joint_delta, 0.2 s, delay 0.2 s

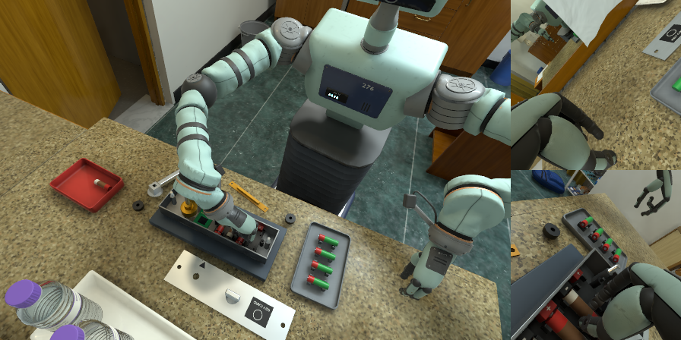R joints 88 41 -58 69 132 -84 -33, 613 -54 45, 1 1 -100, -12 99 1, 1, tips 12 29 104, 13 49 105, 5 37 57. L joints 100 92 -82 125 84 -76 94, 545 282 111, 1 0 -100, -99 -11 -1, 9, tips 13 -24 105, 13 -55 105, 5 -37 63. Torso joints 118. Base. Camera 852 72 646, -56 -27 -79, -52 85 8

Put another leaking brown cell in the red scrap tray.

R507506501507505492510499t504530484i507470483m500500496 L501502500502500499501501t500501500i500500500m500500500 B500500500
